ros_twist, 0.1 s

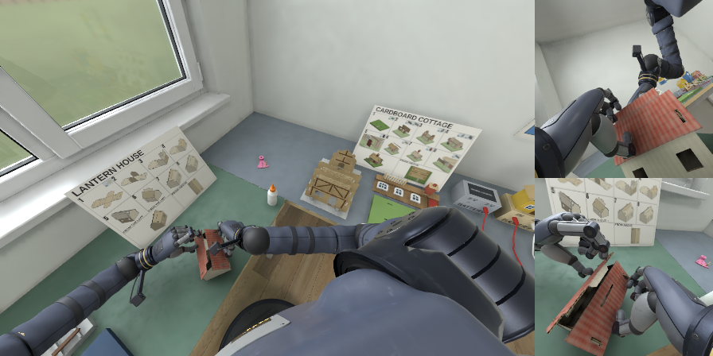R 404 -27 62, 5 41 -91, 100 -9 2, 29, tips 16 16 107, 16 77 108, 6 44 74, -10 40 66, -21 39 60. L 427 28 113, -7 -89 -45, 3 45 -89, 29, tips 16 -17 107, 16 -77 108, 6 -43 75, -10 -40 66, -22 -39 60. Base. Camera 117 -40 690, 56 -34 -75, -52 -86 0

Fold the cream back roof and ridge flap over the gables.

right_twist: {linear: {x: 0.000, y: 0.000, z: 0.000}, angular: {x: 0.00, y: 0.00, z: 0.00}}
right_gripper: {position: 0.029}
right_thumb: {thumb_x: 0.000, thumb_y: 0.000, thumb_z: 0.000}
right_index: {index_x: 0.000, index_y: 0.000, index_z: 0.000}
right_middle: {middle_x: 0.000, middle_y: 0.000, middle_z: 0.000}
right_ring: {ring_x: 0.000, ring_y: 0.000, ring_z: 0.000}
right_little: {little_x: 0.000, little_y: 0.000, little_z: 0.000}
left_twist: {linear: {x: 0.006, y: -0.006, z: -0.027}, angular: {x: 0.38, y: -0.05, z: 0.00}}
left_gripper: {position: 0.029}
left_thumb: {thumb_x: 0.000, thumb_y: 0.000, thumb_z: 0.000}
left_index: {index_x: 0.000, index_y: 0.000, index_z: 0.000}
left_middle: {middle_x: 0.000, middle_y: 0.000, middle_z: 0.000}
left_ring: {ring_x: 0.000, ring_y: 0.000, ring_z: 0.000}
left_little: {little_x: 0.000, little_y: 0.000, little_z: 0.000}
cmd_vel: {linear: {x: 0.000, y: 0.000}, angular: {z: 0.00}}
